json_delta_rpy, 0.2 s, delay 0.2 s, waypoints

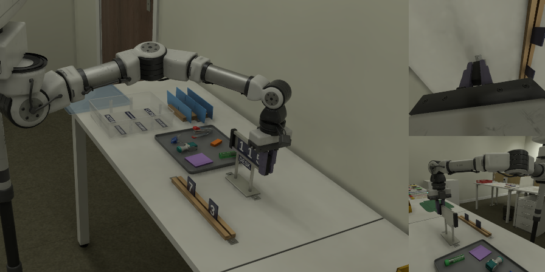R 874 28 114, 0 1 -100, -90 -43 0, 15. Camera 571 -1238 846, 9 89 -45, 100 -7 7

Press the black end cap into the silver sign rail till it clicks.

{"arm": {"position": {"x": -4.4, "y": 9.8, "z": 0.0}, "rotation": {"roll": 0.1, "pitch": 0.0, "yaw": -0.1}, "grip": 0.00}}
